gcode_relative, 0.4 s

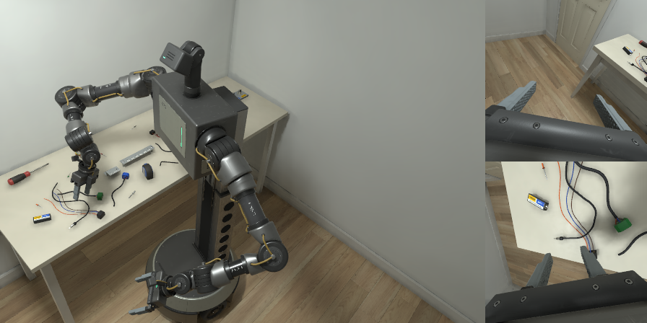R 480 -169 141, 34 8 -94, -82 -46 -34, 54. L 467 371 122, 68 -47 -55, -55 -83 3, 110. Base. Camera 653 1034 1404, -49 -56 -67, -81 57 12

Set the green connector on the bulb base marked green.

T1 G91 G1 X-33.2 Y-11.6 Z12.8 A4.5 B1.8 C-15.3 S53.9
